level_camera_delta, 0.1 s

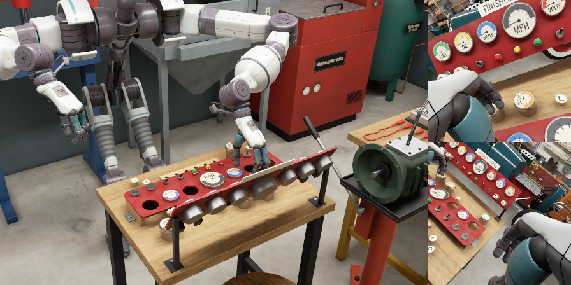R -410 735 1256, 0 100 0, 74 0 -67, 35, tips 21 30 153, 33 86 155, 9 86 154. L 134 894 1338, -9 99 -11, -71 1 70, 66, tips 21 -15 153, 34 -101 155, 9 -102 155. Base. Camera 1806, 1 51 86, 100 -3 0

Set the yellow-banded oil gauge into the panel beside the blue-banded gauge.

R500500500500500500501t500500500i500500500m500501500 L516499491501537497501t500500501i500500500m500500500
